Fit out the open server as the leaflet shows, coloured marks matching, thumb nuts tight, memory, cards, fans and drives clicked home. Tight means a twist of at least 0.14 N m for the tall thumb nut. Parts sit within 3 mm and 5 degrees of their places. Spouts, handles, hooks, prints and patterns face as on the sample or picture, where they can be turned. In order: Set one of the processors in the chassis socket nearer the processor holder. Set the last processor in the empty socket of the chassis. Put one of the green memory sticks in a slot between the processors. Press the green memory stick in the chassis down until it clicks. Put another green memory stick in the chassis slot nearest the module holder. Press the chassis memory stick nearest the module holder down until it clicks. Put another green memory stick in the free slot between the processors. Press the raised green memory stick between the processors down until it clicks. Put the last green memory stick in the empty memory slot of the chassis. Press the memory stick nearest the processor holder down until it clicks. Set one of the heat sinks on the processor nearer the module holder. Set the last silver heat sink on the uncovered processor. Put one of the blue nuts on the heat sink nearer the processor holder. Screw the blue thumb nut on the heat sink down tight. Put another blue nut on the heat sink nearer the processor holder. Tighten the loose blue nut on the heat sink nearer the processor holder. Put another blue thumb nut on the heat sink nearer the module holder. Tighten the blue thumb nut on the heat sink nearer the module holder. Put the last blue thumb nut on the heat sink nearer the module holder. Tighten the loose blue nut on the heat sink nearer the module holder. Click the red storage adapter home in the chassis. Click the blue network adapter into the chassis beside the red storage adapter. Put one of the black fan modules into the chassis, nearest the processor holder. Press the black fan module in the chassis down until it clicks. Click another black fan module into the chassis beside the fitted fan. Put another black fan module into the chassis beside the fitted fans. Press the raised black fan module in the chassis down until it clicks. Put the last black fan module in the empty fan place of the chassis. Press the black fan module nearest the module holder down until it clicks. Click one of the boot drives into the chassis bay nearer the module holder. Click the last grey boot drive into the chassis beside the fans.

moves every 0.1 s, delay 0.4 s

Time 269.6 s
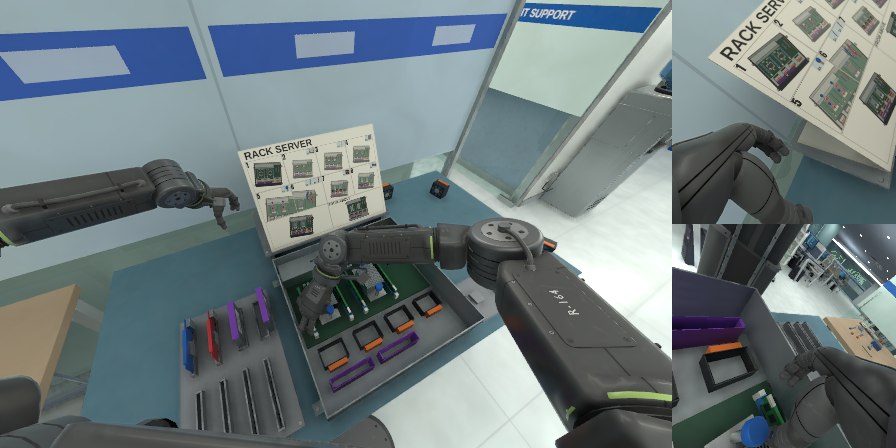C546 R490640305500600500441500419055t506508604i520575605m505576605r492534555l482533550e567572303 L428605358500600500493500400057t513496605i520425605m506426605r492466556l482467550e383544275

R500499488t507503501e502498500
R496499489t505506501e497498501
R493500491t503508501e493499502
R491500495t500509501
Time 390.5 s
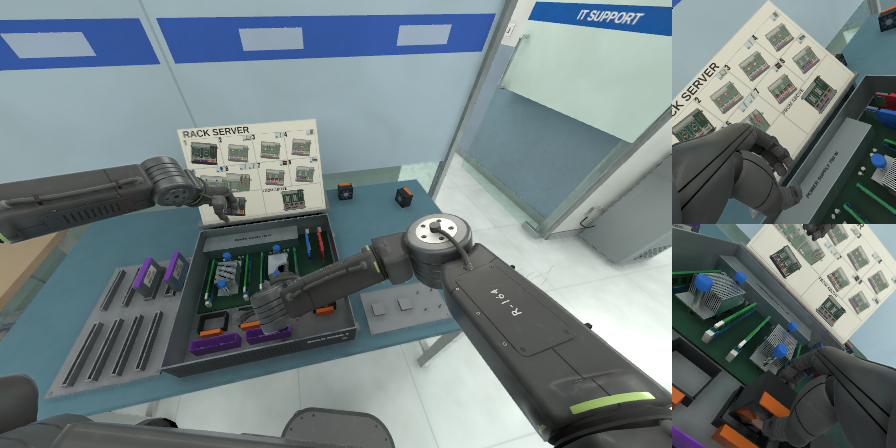C546 R468638317501600504485496599032t512516605i521560605m508560605r492528556l483533547e542570303 L428603358500600500492500400017t513476604i520446605m506445605r492466556l482467550e382543275

R501498499
R501497499
R501496499e498495501
hold
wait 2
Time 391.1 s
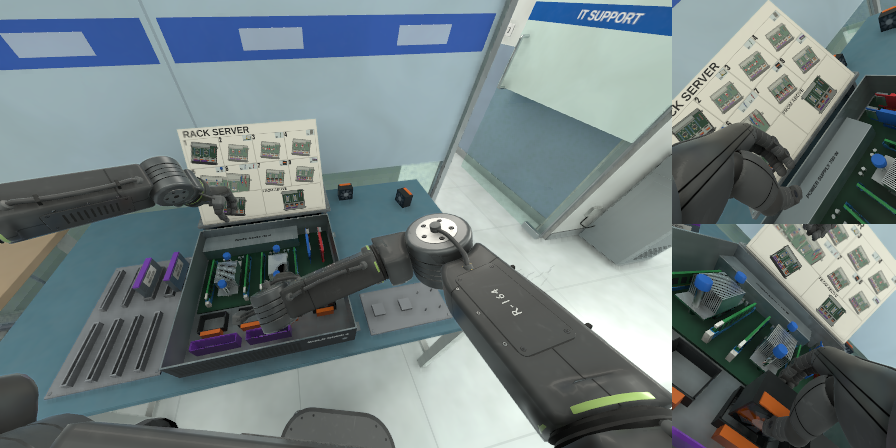C546 R468638317501600504485496599032t512516605i521560605m508560605r492528556l483533547e542570303 L428603358500600500492500400017t513476604i520446605m506445605r492466556l482467550e382543275

R501499499
hold
R501500499499500500500
R500501499498500500500e502505499
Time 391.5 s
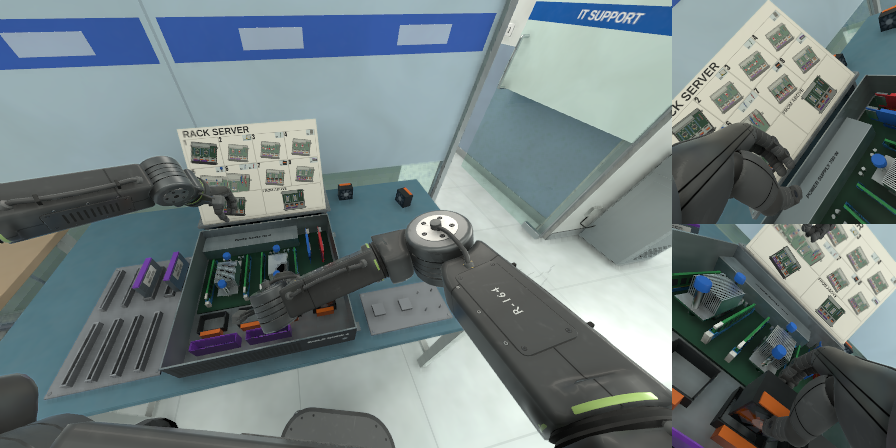C546 R468637317501600504485496599032t512516605i521560605m508560605r492528556l483533547e542569303 L428603358500600500492500400017t513476604i520446605m506445605r492466556l482467550e383543275

R500502499e502508498
R501503499e502509498
R501504499
R501505499
R501499499
hold
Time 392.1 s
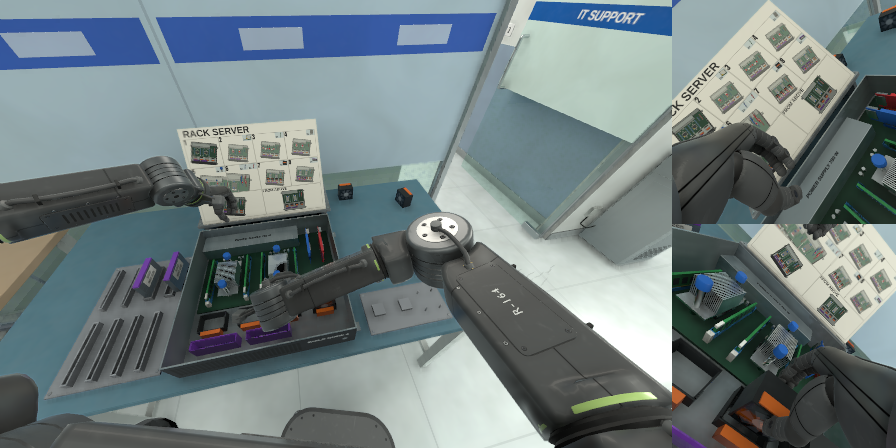C546 R467638317502600502485498599032t512516605i521560605m508560605r492528556l483533547e542570303 L428603358500600500492500400017t513476604i520446605m506445605r492466556l482467550e383543275

hold
hold
R501498499
hold
